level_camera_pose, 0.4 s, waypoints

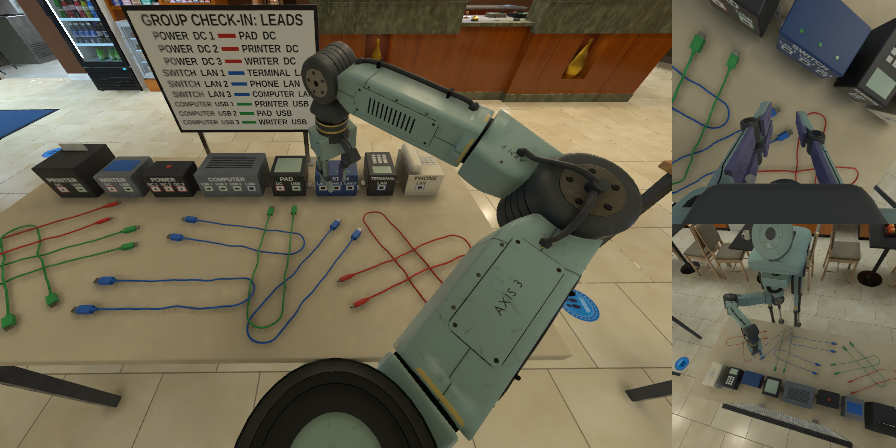R -3 347 495, 2 97 23, 86 -14 49, 31. Base. Head 0 46. Camera 1294, 0 72 70, 100 0 0
R499587374502597523586486549031 B500500500 E500500

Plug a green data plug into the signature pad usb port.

R470602378501600501600499508031 E501500
